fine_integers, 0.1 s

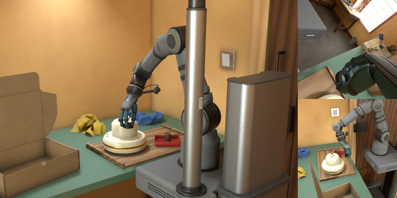R 377 61 151, 0 0 -100, -28 96 0, 27, tips 13 19 104, 20 58 105, 5 59 105. Base. Camera -790 904 617, 75 -61 -25, -63 -78 0
37732,6070,15116,-4446,31070,-39,2745,1306,1891,10426,1985,5849,10522,482,5943,10518,0,0,0

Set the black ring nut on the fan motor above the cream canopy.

39651,5123,17587,-7480,30533,52,1245,1557,4915,9330,1833,4373,10080,429,4284,9910,17,-3,0
